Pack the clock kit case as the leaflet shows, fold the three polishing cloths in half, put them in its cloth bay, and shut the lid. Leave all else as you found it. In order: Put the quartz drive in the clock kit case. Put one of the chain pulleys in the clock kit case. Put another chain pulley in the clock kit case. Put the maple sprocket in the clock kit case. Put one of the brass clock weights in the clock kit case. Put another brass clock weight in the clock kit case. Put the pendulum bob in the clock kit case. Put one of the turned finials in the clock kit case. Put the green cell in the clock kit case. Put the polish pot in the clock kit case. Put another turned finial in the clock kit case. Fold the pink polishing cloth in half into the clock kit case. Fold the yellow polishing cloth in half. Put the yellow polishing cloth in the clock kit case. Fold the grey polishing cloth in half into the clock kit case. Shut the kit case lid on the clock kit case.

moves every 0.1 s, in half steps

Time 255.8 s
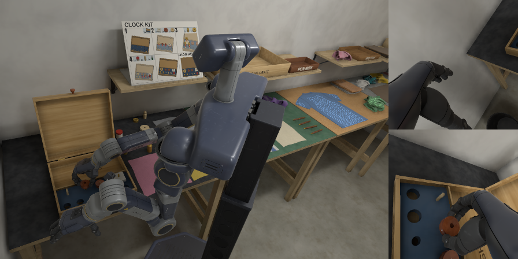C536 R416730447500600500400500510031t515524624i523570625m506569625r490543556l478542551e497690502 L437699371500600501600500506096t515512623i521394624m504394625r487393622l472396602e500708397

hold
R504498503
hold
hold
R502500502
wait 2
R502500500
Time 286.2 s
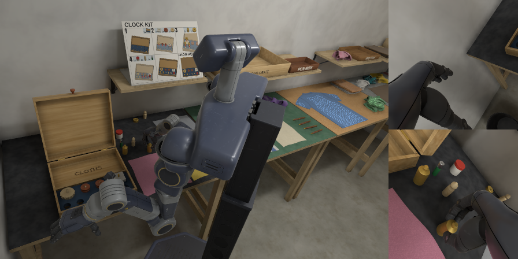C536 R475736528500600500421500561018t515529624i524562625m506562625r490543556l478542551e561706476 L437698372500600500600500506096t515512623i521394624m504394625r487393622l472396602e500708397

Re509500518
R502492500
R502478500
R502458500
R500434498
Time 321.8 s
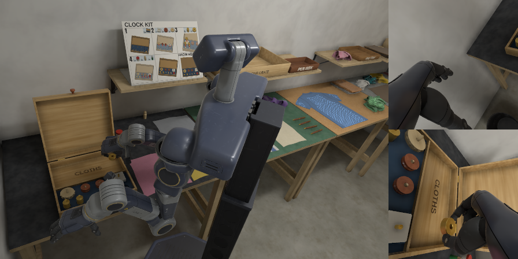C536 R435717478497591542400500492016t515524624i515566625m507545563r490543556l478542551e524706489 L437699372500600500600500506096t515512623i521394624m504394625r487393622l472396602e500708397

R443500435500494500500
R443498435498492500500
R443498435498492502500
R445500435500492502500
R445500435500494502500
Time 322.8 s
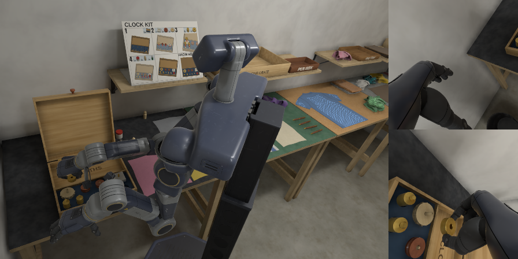C536 R403718441492591542402501480016t515524624i515566625m507545563r490543556l478542551e493687473 L437699371500600500600500506096t515512623i521394624m504394625r487393622l472396602e500708397

R478534474
R493538491498498502500
R500530498
R504516503
hold
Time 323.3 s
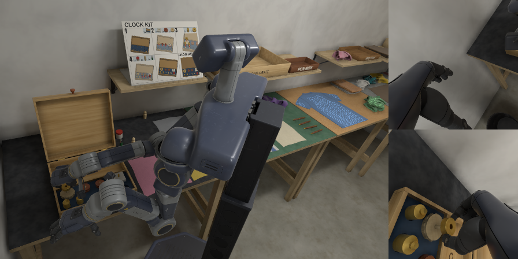C536 R400726438491591541402500478016t515524624i515566625m507545563r490543556l478542551e492685471 L437699372500600500600500506096t515512623i521394624m504394625r487393622l472396602e500708397

hold
hold
hold
R503498505
hold
hold
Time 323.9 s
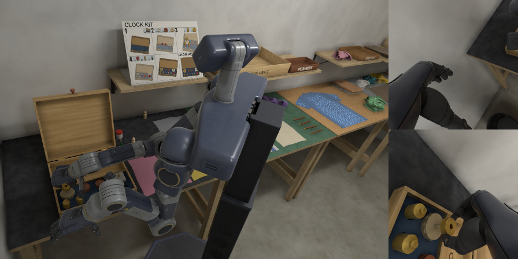C536 R400726438491591541402500478016t515524624i515566625m507545563r490543556l478542551e492685471 L437699372500600501600500506096t515512623i521394624m504394625r487393622l472396602e500708397

hold
R502500500
R502504500
R502506500
R502510500
R502512500
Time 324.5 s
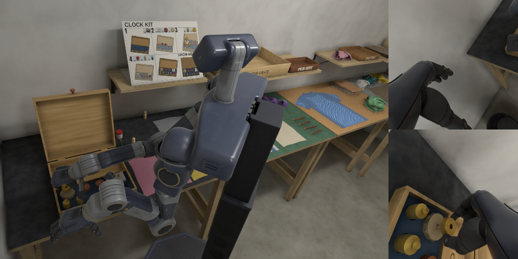C536 R400728438491591541402500478016t515524624i515566625m507545563r490543556l478542551e492685471 L437699371500600501600500506096t515512623i521394624m504394625r487393622l472396602e500708397

R502512502
R504510503
R504510501
R502510500
R502508500
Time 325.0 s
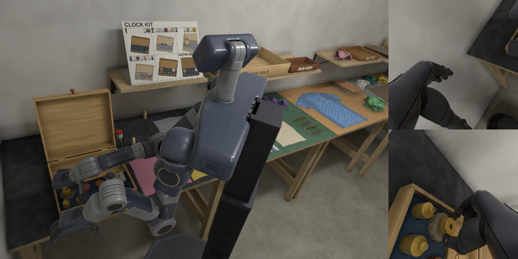C536 R400732438491591541402500478016t515524624i515566625m507545563r490543556l478542551e493685471 L437699371500600501600500506096t515512623i521394624m504394625r487393622l472396602e500708397

R502504500
R502502500
hold
hold
Rt502516496i503484496
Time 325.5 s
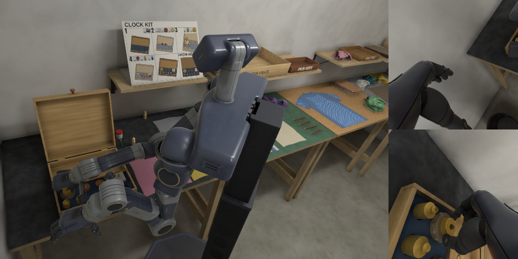C536 R400733438491591541402500478016t515524624i515566625m507545563r490543556l478542551e493685471 L437699372500600501600500506096t515512623i521394624m504394625r487393622l472396602e500708397

Rt501505499i501495499
Rt500499500i500501500
Rt500498500i500502500
Rt500497500i500503500
R504498503t500496500i500504500
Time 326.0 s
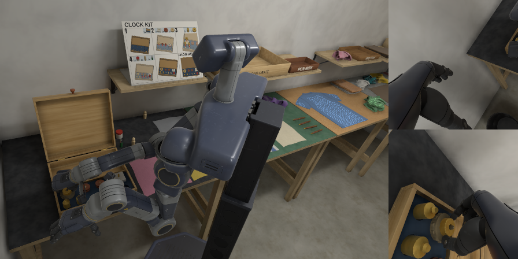C536 R400733438491591541402500478021t515521624i515569626m507545563r490543556l478542551e493685471 L437699371500600501600500506096t515512623i521394624m504394625r487393622l472396602e500708397

Rt500494500i500507500m500499505r500498504l501498503
Rt500497500m500498507r500499504l500499503
Rt500499500m500499509r500498507l500499504
Rt500501500l500499502
Rm500501504r500500504l501498504
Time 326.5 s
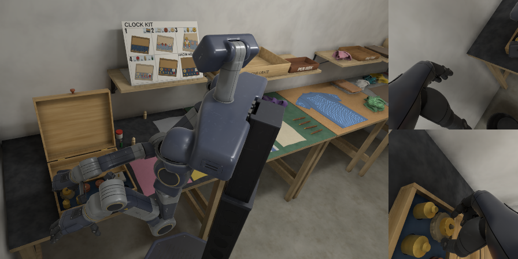C536 R400733438491591541402500478027t515517624i515576626m507543572r490541563l478540555e493685471 L437699371500600501600500506096t515512623i521394624m504394625r487393622l472396602e500708397

Rm500500503r500500502
Rr500500502l501499504
R502492500l500500502
R502484500r500500502
R504474503
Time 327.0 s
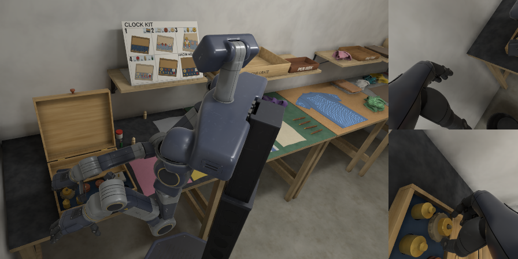C536 R400731438491591541402500478027t515518624i515576626m507543574r490541566l478539559e493685471 L437699371500600501600500506096t515512623i521394624m504394625r487393622l472396602e500708397

R506464503
R509458505
R511456506
R511462506
R510470504
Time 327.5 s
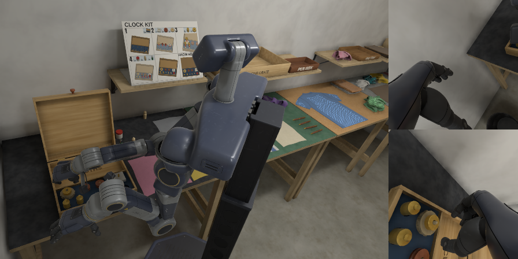C536 R402721439491591541402500478027t515518624i515576626m507543574r490541566l478539559e493686472 L437699371500600501600500506096t515512623i521394624m504394625r487393622l472396602e500708397

R506482503
hold
hold
hold
R514498514502502500500t500503500i500496500
R528496531t501509499i501490498m500500498r500500498l501500499
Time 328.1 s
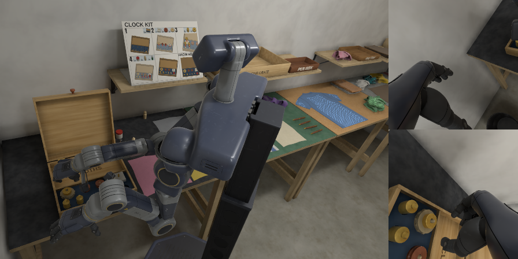C536 R403719440491591541402500479026t515518624i515575626m507543574r490541566l478539559e493687473 L437699371500600501600500506096t515512623i521394624m504394625r487393622l472396602e500708397

R541496547500504500500t500503499i500496499m500501500r500499500l501500500
R550496556500506500500t500501500i500501500
R557496565502508500500r500500501l500500501
R560496568504508499500
R560496568504508499500
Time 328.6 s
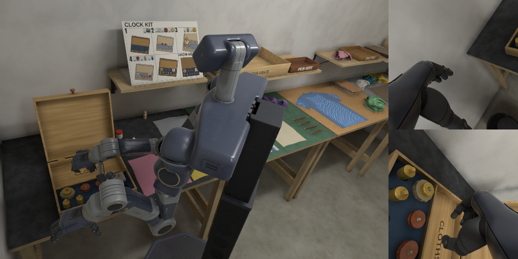C536 R416718456493590543401500484022t515521624i515573625m507544574r490540566l479539560e505697482 L437699372500600501600500506096t515512623i521394624m504394625r487393622l472396602e500708397

R560496568502508500500
R560496570502508500500
R560498570502508498500
R560496568502508498500
R560496568502508498500
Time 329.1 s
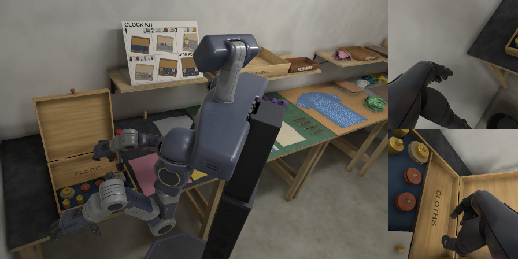C536 R432717474496590544400500491022t515521624i515573625m507544574r490540566l479539560e521705489 L437699372500600501600500506096t515512623i521394624m504394625r487393622l472396602e500708397

R558496570504508501500
R558496570504508501500
R556498569502506500500
R551500573502506498500
R547502578504508499500
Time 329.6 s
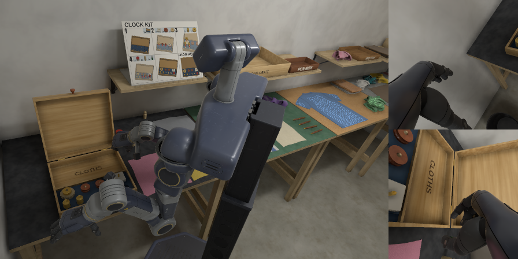C536 R447717494499589546400500498022t515521624i515573625m507544574r490540566l479539560e539708490 L437699372500600501600500506096t515512623i521394624m504394625r487393622l472396602e500708397

R542506579504506499500
R536508580504504499500
R530508584506504501500
R527510585506506501500
R527512585506506499500
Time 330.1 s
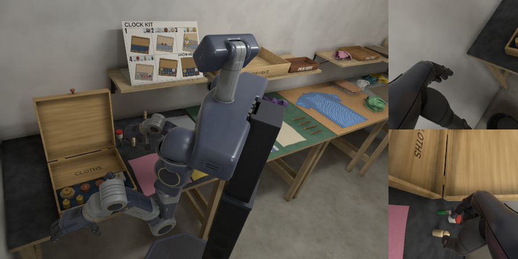C536 R456719517501586550400500503022t515521624i515573625m507544574r490540566l479539560e550709488 L437699372500600501600500506096t515512623i521394624m504394625r487393622l472396602e500708397

R527512585506504501500
R525512585506504501500
R526510583506504501500
R526510583506504501500
R523512585506506499500
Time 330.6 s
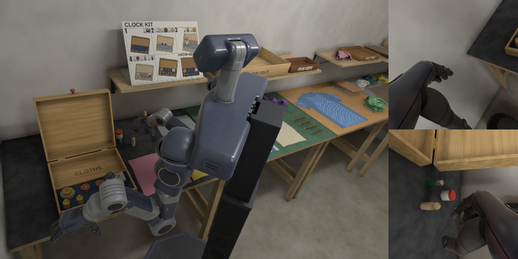C536 R463722540503584554400500506022t515521624i515573625m507544574r490540566l479539560e553708485 L437698372500600500600500506096t515512623i521394624m504394625r487393622l472396602e500708397

R517512588
R509512588504504501500
R501514587
R491516586
R483514584502500500500
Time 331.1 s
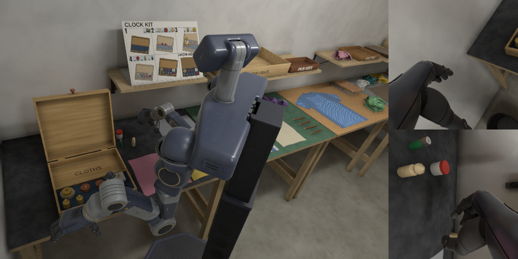C536 R464726564506582556400500510022t515521624i515573625m507544574r490540566l479539560e543709489 L437698372500600500600500506096t515512623i521394624m504394625r487393622l472396602e500708397

R475514583
R473516583
R473516581
R478516580
R487514571
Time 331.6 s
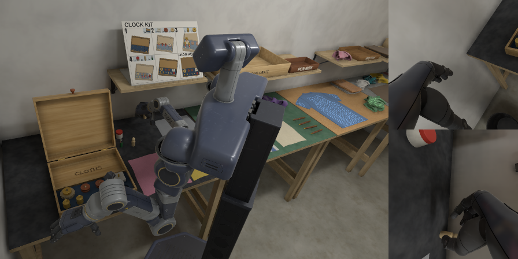C536 R457731587506582557400500510022t515521624i515573625m507544574r490540566l479539560e528706501 L437698372500600500600500506096t515512623i521394624m504394625r487393622l472396602e500708397

R495510560
R499508544
R503506531
R504502515
hold
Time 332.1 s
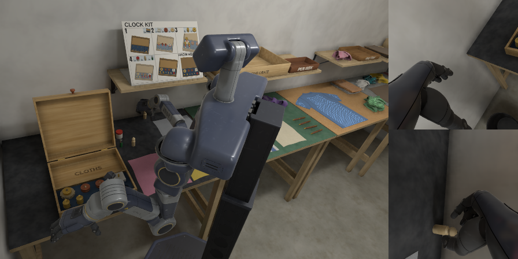C536 R457734598506582557400500510022t515521624i515573625m507544574r490540566l479539560e523703507 L437698372500600500600500506096t515512623i521394624m504394625r487393622l472396602e500708397

hold
hold
hold
R500498498
R501498496
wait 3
R501500506
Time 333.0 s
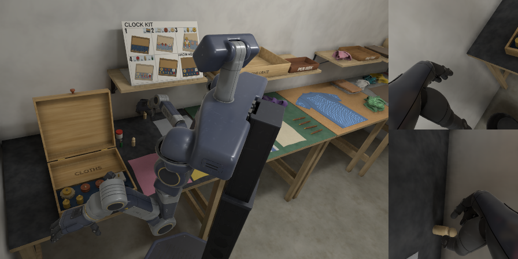C536 R456733598506582557400500510022t515521624i515573625m507544574r490540566l479539560e523703507 L437698372500600500600500506096t515512623i521394624m504394625r487393622l472396602e500708397

R502502514
R505502519
R505502521
R503502519
R502502512
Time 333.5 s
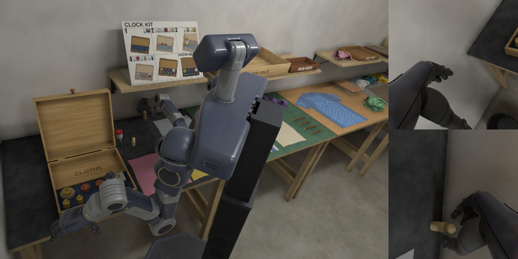C536 R457734603506582557400500510022t515521624i515573625m507544574r490540566l479539560e522702510 L437698372500600500600500506096t515512623i521394624m504394625r487393622l472396602e500708397

R503500507
hold
hold
hold
Rt500505500i500495500
hold
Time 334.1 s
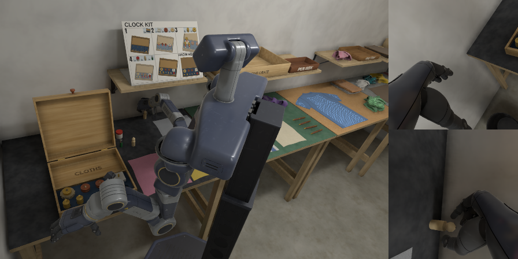C536 R457735604506582557400500510019t515523624i515571626m507544574r490540566l479539560e521702511 L437698372500600500600500506096t515512623i521394624m504394625r487393622l472396602e500708397

Rt500505500i500495500
Rt500504500i500495500
Rt500504500i500495500
Rt500504500i500495500
Rt500504500i500495500
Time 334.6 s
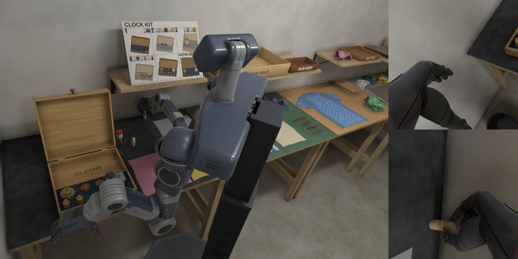C536 R457735604506582557400500510009t515530624i515563626m507544574r490540566l479539560e521702511 L437698372500600500600500506096t515512623i521394624m504394625r487393622l472396602e500708397

Rt499504500i500494500
Rt500504500i501494500
Rt500502499i500496499
Rt501507498i501493497m500500498r500500498l500500498
Rt501511496i501490496m500500497r500500497l501500497
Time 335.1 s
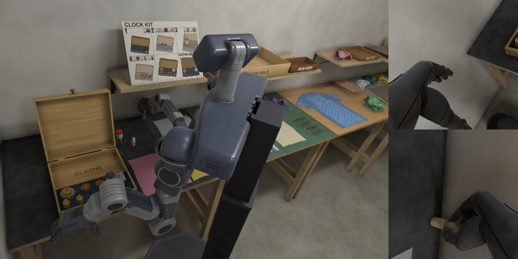C536 R457735604506582557400500510005t515531624i516559625m507544573r490540565l479539559e521702511 L437698372500600500600500506096t515512623i521394624m504394625r487393622l472396602e500708397

hold
Rt501512497i501490497m500500497r500500497l501501497
Rt501511497i502490497m500500497r500500497
Rm500500497l500500498
Rt501510497m500500497r500500497l500500498
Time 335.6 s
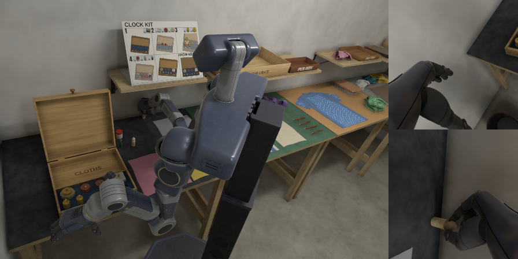C536 R457735604506582557400500510004t515533624i516560625m507544569r490540561l479540555e521702511 L437698372500600500600500506096t515512623i521394624m504394625r487393622l472396602e500708397

R501494492
R499484478i501489496m500500497r500500497l500501498
R504480458
R515478442m500500497r500501498l500501498
R525482429
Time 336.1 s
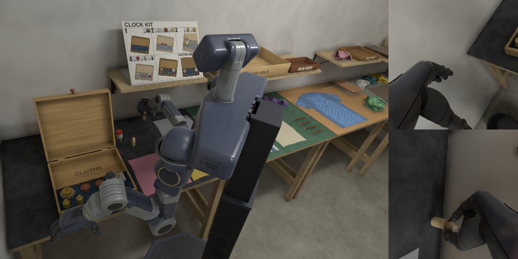C536 R459730594505582557400500510004t515533624i516559625m507544565r490541558l479541552e525704505 L437698372500600500600500506096t515512623i521394624m504394625r487393622l472396602e500708397

R532486422m500500497r500501498
R535488420
R533486420m500501499r499501499l500501499
R529484419
R525482419
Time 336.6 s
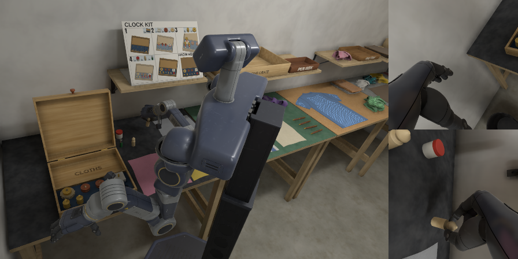C536 R467727572505582557400500509004t515533624i516559625m507545563r490542556l478542551e539708491 L437698372500600500600500506096t515512623i521394624m504394625r487393622l472396602e500708397

R523480419r500502499
R519478418
R517476418
R515474417
R511476419
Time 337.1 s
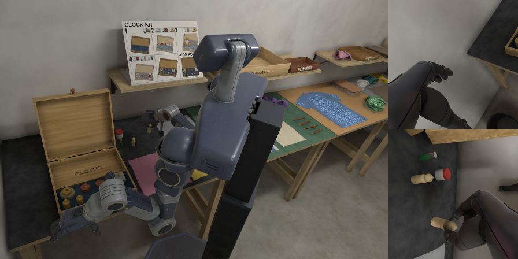C536 R472720549505582557400500509004t515533624i516559625m507545563r490543556l478542551e553708483 L437698372500600500600500506096t515512623i521394624m504394625r487393622l472396602e500708397

R505480418
R499484415
R493486416498498500500
R487490417498496500500
R483494416498496500500
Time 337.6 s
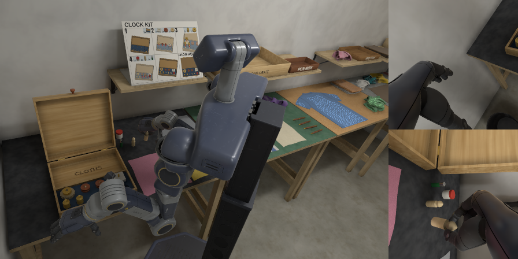C536 R469717526504582557400500508004t515533624i516559625m507545563r490543556l478542551e561707483 L437699372500600500600500506096t515512623i521394624m504394625r487393622l472396602e500708397

R481494416
R481492416498498500500
R481494416498496500500
R481494416498496500500
R481494416
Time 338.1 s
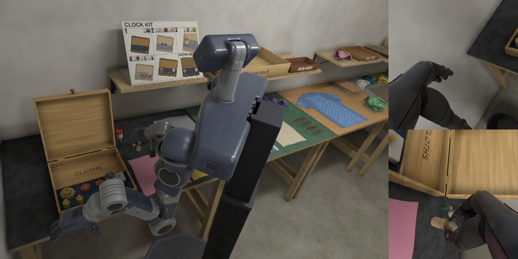C536 R463715503503583556400500505004t515533624i516559625m507545563r490543556l478542551e556708488 L437698372500600500600500506096t515512623i521394624m504394625r487393622l472396602e500708397

R480494418498498500500
R478494418498496500500
R476494417498496500500
R472496419498498498500
R468498422497498495500
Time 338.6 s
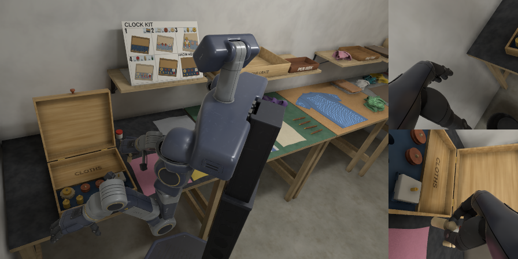C536 R456714481502584555400501503004t515533624i516559625m507545563r490543556l478542551e539708491 L437698372500600500600500506096t515512623i521394624m504394625r487393622l472396602e500708397

R463498423497498493500
R461500425499498492500
R459500425499498492500
R459500425497498491500
R459500427497498491500
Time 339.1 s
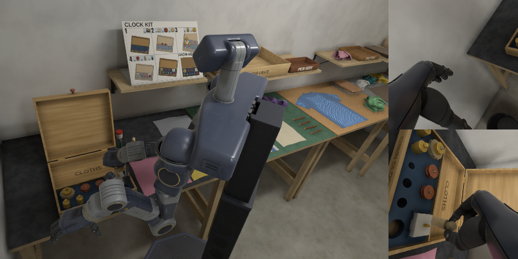C536 R445714460508584554400509501004t515533624i516559625m507545563r490543556l478542551e515703485 L437699372500600500600500506096t515512623i521394624m504394625r487393622l472396602e500708397

R457500427499496494500
R458506429499496494500
R462518431497498493500
R471532449497498495500
R486546476
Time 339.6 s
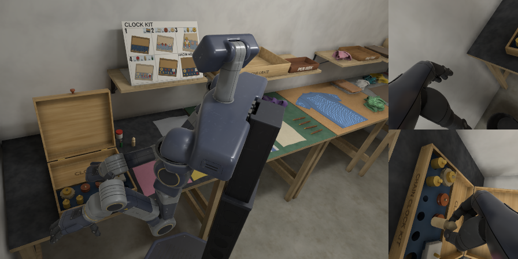C536 R435720443512583554401515499004t515533624i516559625m507545563r490543556l478542551e502694474 L437699371500600501600500506096t515512623i521394624m504394625r487393622l472396602e500708397

R497548493
R502538500t502511497
R504522501500500500500
R504510501
R502500500
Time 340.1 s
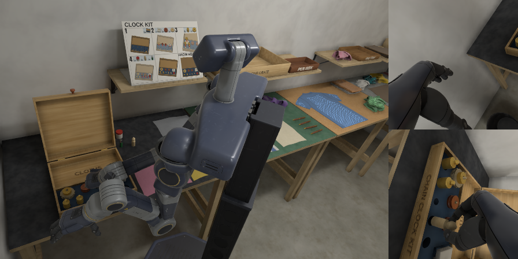C536 R435727442512583554401515499004t516533624i516559625m507545563r490543556l478542551e503695474 L437699371500600501600500506096t515512623i521394624m504394625r487393622l472396602e500708397

hold
hold
hold
hold
R503500505
hold
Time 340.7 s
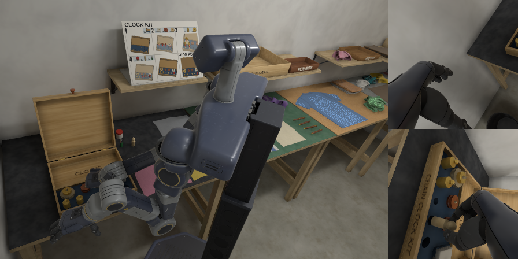C536 R435727443512583554401515499004t516533624i516559625m507545563r490543556l478542551e503695475 L437699371500600501600500506096t515512623i521394624m504394625r487393622l472396602e500708397

hold
R502498500
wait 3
R504500501502500502500
R504502499504500503500
R505504497506500501500
R503506496506500501500
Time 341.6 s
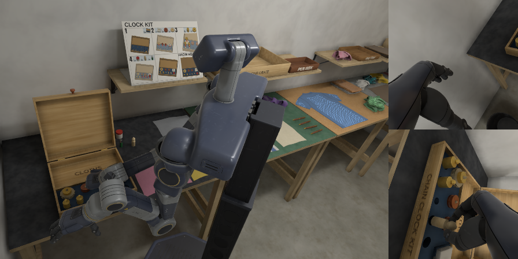C536 R435728443512582556401514499004t516533624i516559625m507545563r490543556l478542551e503695474 L437699372500600501600500506096t515512623i521394624m504394625r487393622l472396602e500708397

R502508498
R502510500
R502512502
R502512500
R504512501
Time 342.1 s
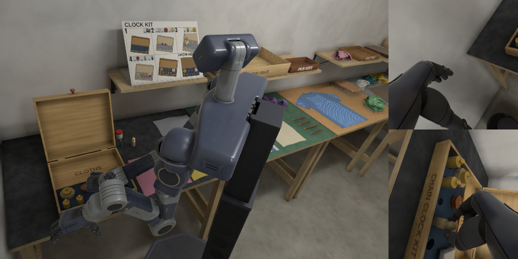C536 R435731442511581557401514500004t516533624i516559625m507545563r490543556l478542551e504695474 L437699372500600501600500506096t515512623i521394624m504394625r487393622l472396602e500708397

R504510501
R502508500
R502504500
R502502502
R502502502
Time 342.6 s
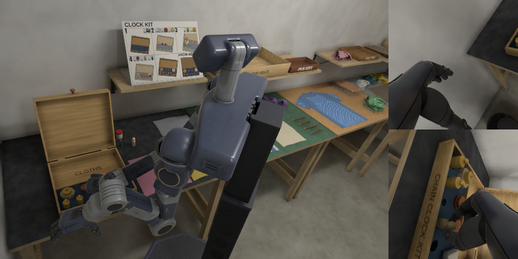C536 R435733442511581557401514499004t516533624i516559625m507545563r490543556l478542551e504695474 L437699371500600501600500506096t515512623i521394624m504394625r487393622l472396602e500708397

hold
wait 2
Rt500505499i501495499
Rt501500500i500499500
Rt500499500i500501500
Rt500497500i500502500
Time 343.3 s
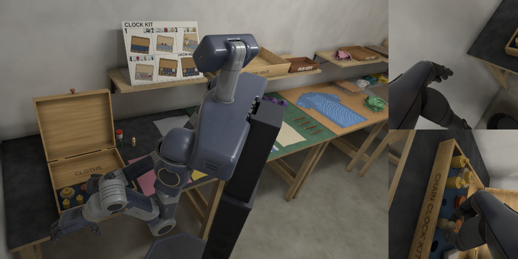C536 R435733442511581557401514499007t516531624i516561626m507545563r490543556l478542551e504695474 L437699371500600501600500506096t515512623i521394624m504394625r487393622l472396602e500708397

R502498500t500496500i500504500
Rt500492500i500509500m500500502r500499502l500499501
Ri499509500m500498506r500496504l501497503
Rt499495500m500499504r500499505l501498505
Rm499500506r500499503
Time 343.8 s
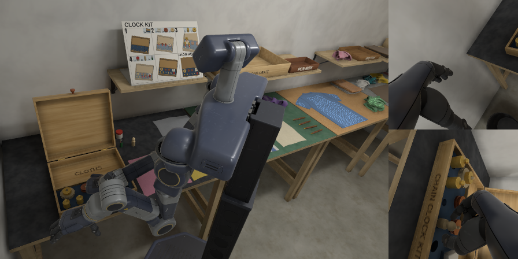C536 R435733442511581557401514499019t516523624i515571626m507544568r490541560l479539554e504695474 L437699371500600501600500506096t515512623i521394624m504394625r487393622l472396602e500708397

Rm499500506r500500506l500500502
Rl500500503
Rr500499505
R504494501m500500502r500500502l500500503
R504488501
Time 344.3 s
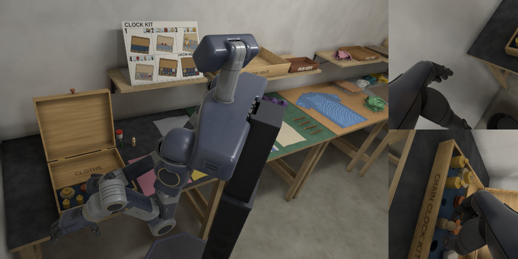C536 R435732442511581557401514499020t515522624i515572626m506543574r490540566l478539558e504695474 L437699371500600501600500506096t515512623i521394624m504394625r487393622l472396602e500708397

R502480502
R502468502l501500501
R502456500
R502450500
R502454502
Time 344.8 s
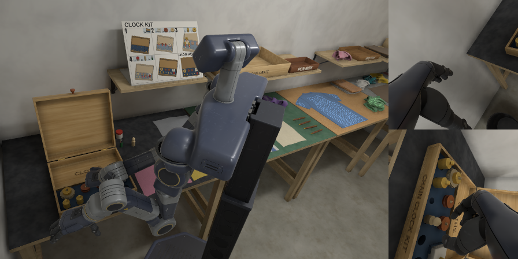C536 R435722442511581557401514499020t515522624i515572626m506543574r490540566l479539559e502694473 L437699371500600501600500506096t515512623i521394624m504394625r487393622l472396602e500708397

R502462502
R502474500
R502488500
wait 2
Rt500499500i500501500m500500501
Rt500492502i501510502m500501510
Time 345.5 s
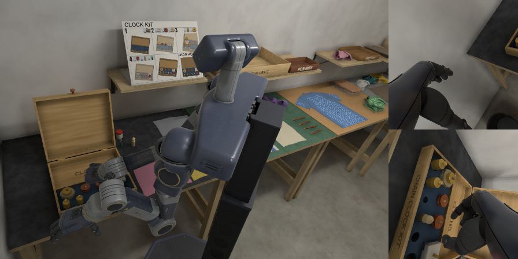C536 R435718442511581557401514499020t515522624i515572626m506543574r490540566l479539559e501693473 L437699371500600501600500506096t515512623i521394624m504394625r487393622l472396602e500708397

Rt500480502i503521502m499509532
Rt500472499i506528499m498537547
Rt500474497i506522497m499558539
Rt500483497i506514497m501553520
Rm502528502
